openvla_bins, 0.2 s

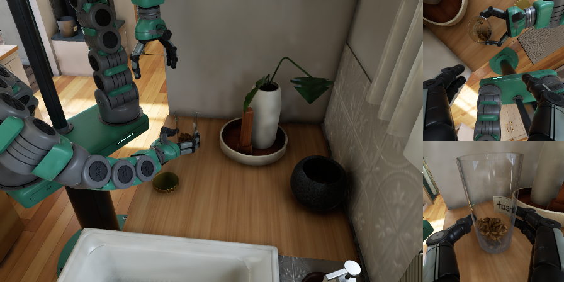R -85 -19 1044, 50 -40 77, 86 32 -39, 62, tips 0 -39 145, 12 40 146, -12 40 146. L -167 -216 935, -1 79 62, -74 41 -53, 100, tips 0 59 145, 12 -58 147, -12 -58 147. Camera 1600, 1 -79 -62

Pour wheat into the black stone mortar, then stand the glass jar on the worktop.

129 129 129 128 128 128 95 128 128 128 128 128 128 128 128 128 128 128 128 128 128 128 203 128 128 128 128 128 128 128 128 128
